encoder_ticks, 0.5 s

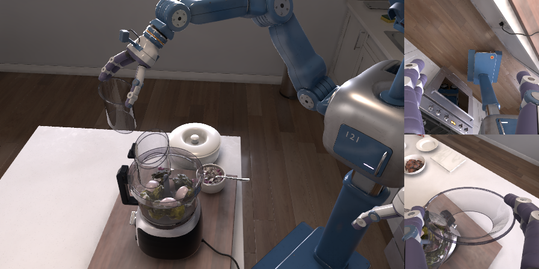R joints 164 28 69 -24 -43 82, 692 -467 528, 75 -10 -66, -8 -100 6, 122, tips 0 -78 144, 12 54 149, -12 69 146. L joints 162 0 71 0 -90 90, 547 224 471, 0 0 -100, 0 -100 0, 126, tips 0 75 145, 12 -74 147, -12 -74 147. Torso joints 837. Camera 1008 227 988, -51 -57 -65, -75 66 1
3914,2368,2833,1772,1562,2986,122,0,-78,144,12,54,149,-12,69,146,3890,2047,2859,2048,1028,3072,126,0,75,145,12,-74,147,-12,-74,147,837

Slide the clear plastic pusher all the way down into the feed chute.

3902,2163,2814,1675,1477,3377,107,0,-67,149,12,54,149,-12,53,149,3890,2048,2859,2048,1028,3072,126,0,75,145,12,-74,147,-12,-74,147,837
